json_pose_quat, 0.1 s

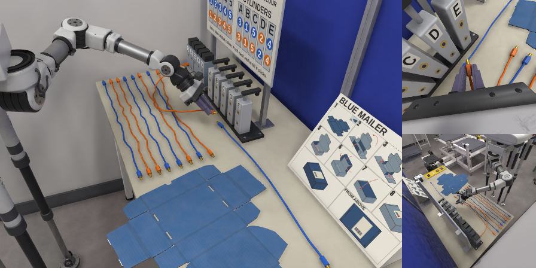R 837 36 88, 55 -43 -72, -63 -78 -1, 14. Base. Camera 447 -968 847, 26 73 -63, 94 -33 0
{"arm": {"position": [0.837, 0.036, 0.088], "rotation": [0.123, 0.873, -0.308, 0.357], "gripper": 0.014}, "base": [0.000, 0.000, 0.000]}

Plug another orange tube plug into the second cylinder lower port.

{"arm": {"position": [0.839, 0.073, 0.090], "rotation": [0.092, 0.894, -0.240, 0.366], "gripper": 0.000}}
